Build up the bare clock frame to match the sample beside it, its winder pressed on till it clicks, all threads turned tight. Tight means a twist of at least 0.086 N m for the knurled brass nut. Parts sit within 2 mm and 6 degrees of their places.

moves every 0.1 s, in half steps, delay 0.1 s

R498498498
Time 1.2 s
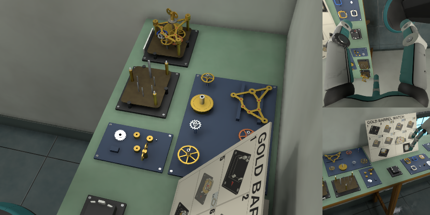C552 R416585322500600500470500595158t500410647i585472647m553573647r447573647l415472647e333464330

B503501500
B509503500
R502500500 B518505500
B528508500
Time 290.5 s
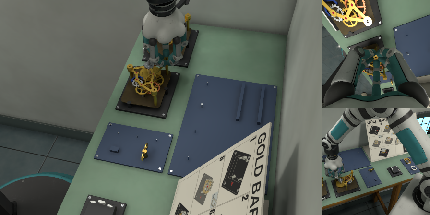C552 R495655412500600500483500401011t500486645i512496645m508509645r493511644l487495645e430518387

R496496498500604500500t500501500i498501499m498499499r500499499l501501499
R496496498500602500500t500499500i501500500m500501500r500501500l499500500
R496498498502570500500
R498498498502528500500
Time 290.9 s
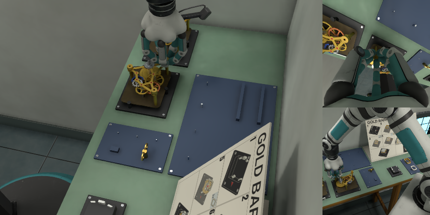C552 R495655412500600500421500439013t500484646i514496646m508510645r493512644l485495645e430518387

hold
hold
R498498498500456500500
R498498498500412500500
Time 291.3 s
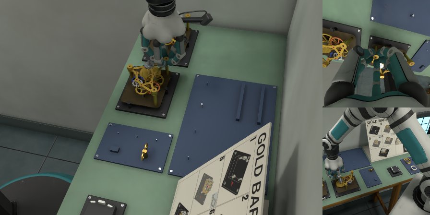C552 R495655412500600500420500441013t500484645i514496646m508511645r493512644l485495645e430518387

R498498498500396500500m500499499
R498498498500396500500
R498498498500396500500i498500499
R498498498500394500500t500501499
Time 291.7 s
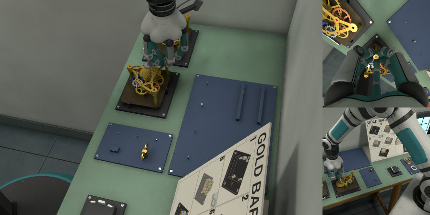C552 R495655412500600500484500401013t500484645i515497646m508511645r493512644l485495645e430518387

R498500498500394500500i498499499
R498500498500396500500m500499500
R498498498500396500500i497499499
R496498498500396500500t500501500m500498500
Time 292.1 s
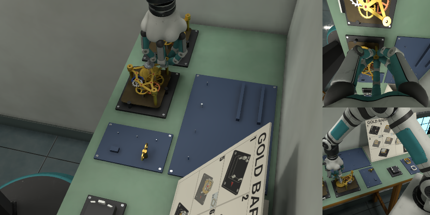C552 R495655412500600500559500419013t500484645i515496646m509511645r493512644l485495645e430518387

R496498498500396500500
R498498498500396500500t500500501
R498498498500394500500i497500498m499497498r500499500
R498498498500394500500m499497498
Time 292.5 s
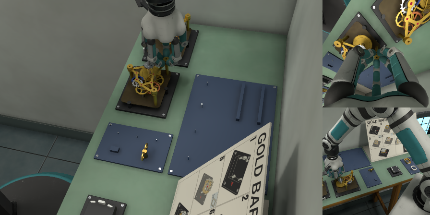C552 R495655412500600500599499485014t500485645i514496646m509512646r492512645l485495645e429518387

R498498498500396502500m499496498
R498498496500396502500i497500499
R498498496500396500500r502499499
R498498496500396500500
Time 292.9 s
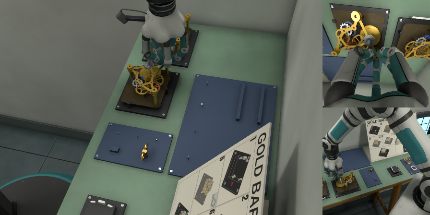C552 R495655412500600500580500560014t500485646i513496645m509511646r491512645l485495645e430518387

R498498498500396500500m498496498r503499499
R498498498500394500500r503498499
R498498496500394500500i498501499
R498498496500396500500
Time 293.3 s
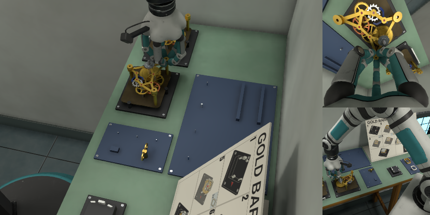C552 R495655412500600500513500599013t500485646i513495645m509510645r492512645l485495645e430518387

R498498496500396500500r503498498l501500500
R498498498500396500500i499501500m498497498
R498498498500396500500
R498498498500396500500r504498497
